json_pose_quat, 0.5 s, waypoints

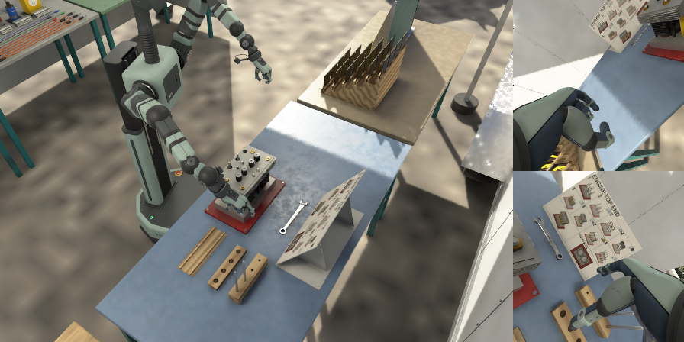R 628 -506 218, 3 0 -100, 100 1 3, 81, tips 13 -11 103, 20 86 105, 5 89 105, -8 34 55. L 499 205 282, 1 0 -100, -96 29 -1, 14, tips 14 -21 90, 14 -59 91, 5 -36 62, -8 -34 56. Base. Camera 983 -1347 1428, -22 64 -74, 95 31 -1
{"right": {"position": [0.628, -0.506, 0.218], "rotation": [0.009, 0.704, 0.710, 0.010], "gripper": 0.081, "thumb": [0.013, -0.011, 0.103], "index": [0.020, 0.086, 0.105], "middle": [0.005, 0.089, 0.105], "ring": [-0.008, 0.034, 0.055]}, "left": {"position": [0.499, 0.205, 0.282], "rotation": [0.001, -0.595, 0.804, -0.003], "gripper": 0.014, "thumb": [0.014, -0.021, 0.090], "index": [0.014, -0.059, 0.091], "middle": [0.005, -0.036, 0.062], "ring": [-0.008, -0.034, 0.056]}, "base": [0.000, 0.000, 0.000]}

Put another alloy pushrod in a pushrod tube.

{"right": {"position": [0.630, -0.508, 0.217], "rotation": [0.009, 0.704, 0.710, 0.009], "index": [0.020, 0.089, 0.104], "middle": [0.005, 0.089, 0.106]}, "left": {"position": [0.501, 0.203, 0.282], "rotation": [0.001, -0.595, 0.804, -0.002], "index": [0.014, -0.058, 0.092]}, "base": [0.040, -0.087, -0.001]}
